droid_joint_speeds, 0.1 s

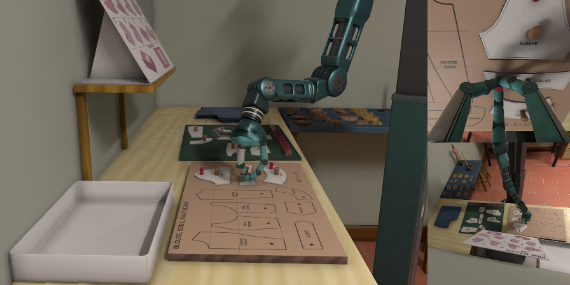R joints -65 13 83 19 -60 150, 240 412 38, 0 1 -100, 1 -100 -1, 4, tips 0 -9 152, 9 5 151, -10 6 151. Torso joints 767. Base. Camera -304 1450 455, 52 -81 -27, -84 -54 0

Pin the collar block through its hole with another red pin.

[0.01, -0.04, -0.12, 0.04, 0.14, -0.07, 0.99, 0.000, 0.000, 0.000, 0.000, 0.000, 0.000, 0.000, 0.000, 0.000, -0.001, 0.000, 0.000, 0.00]
